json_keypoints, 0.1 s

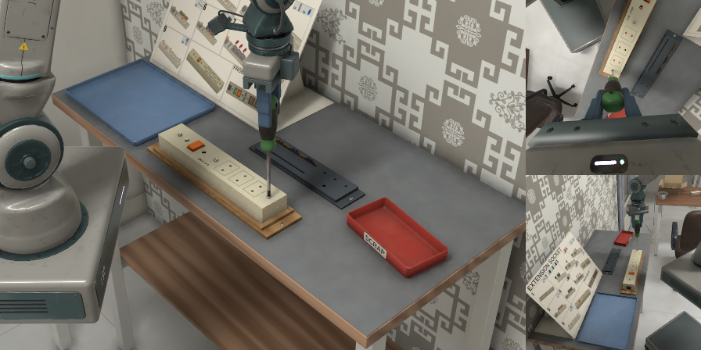R 426 158 223, 0 0 -100, 33 94 0, 31. Base. Camera 435 -976 951, -1 80 -60, 100 1 -1
{"arm": {"points": [426.5, 158.1, 342.7, 417.5, 134.0, 222.8, 434.4, 181.9, 222.6]}, "base": [0.0, 0.0, 0.000]}

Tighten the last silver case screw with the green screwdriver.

{"arm": {"points": [427.9, 156.8, 339.6, 413.6, 142.6, 219.5, 442.5, 172.7, 219.7]}}
